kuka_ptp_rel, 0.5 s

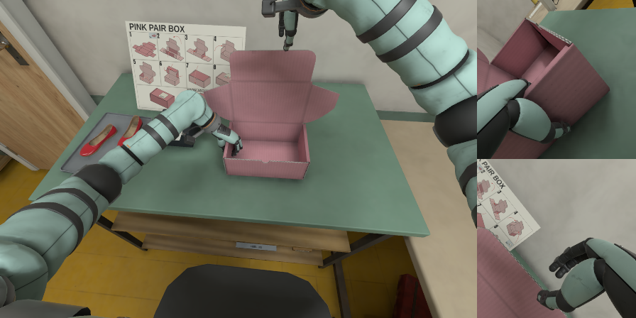R joints 83 34 -40 93 77 -111 87, 590 -45 1200, 24 3 -97, 96 14 24, 29, tips 12 18 104, 18 61 105, 4 60 105. L joints 50 27 -35 72 103 -90 -31, 519 81 871, 0 0 -100, 0 100 0, 5, tips 13 -32 104, 17 -48 104, 4 -49 104. Torso joints 290. Base. Head 6 50. Camera 111 8 1409, 58 6 -81, 10 -100 -1

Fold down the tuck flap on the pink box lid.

R: PTP_REL {A1 -4.76, A2 -1.04, A3 -1.70, A4 1.10, A5 -6.05, A6 5.07, A7 -1.31}
L: GRIP(0.0)
